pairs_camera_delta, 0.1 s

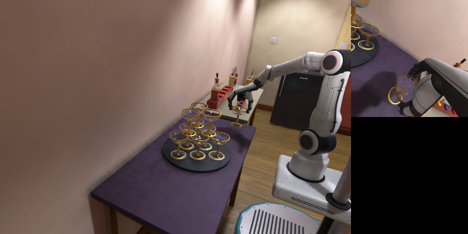R 427 -54 1419, -4 91 41, -84 -26 48, 90, tips 21 11 176, 34 122 178, 9 122 178, -14 61 80, -31 59 73. Base. Camera 674, 5 -91 -42

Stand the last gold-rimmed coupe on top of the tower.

position x=-26 y=-26 z=-43 rotation rx=-0.1 ry=-0.1 rz=+0.0 grip=-15 thumb thumb_x=+0 thumb_y=+16 thumb_z=-1 index index_x=-1 index_y=-8 index_z=+0 middle middle_x=+0 middle_y=-7 middle_z=-1 ring ring_x=+0 ring_y=+1 ring_z=-1 little little_x=+1 little_y=+0 little_z=+0 | base forward=+0 left=+0 turn_left=+0.0
